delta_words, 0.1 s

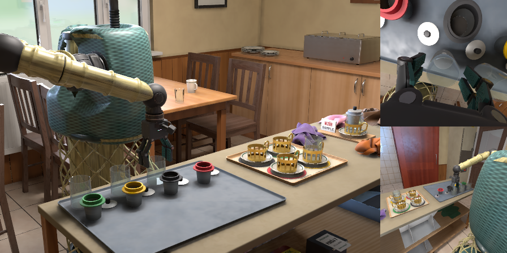R -125 580 1531, 0 100 0, -78 0 -63, 86. Base. Camera 669, 0 29 96, 100 1 0

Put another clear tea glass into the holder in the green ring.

R right 0 tipaway 0 close 25 B500500500
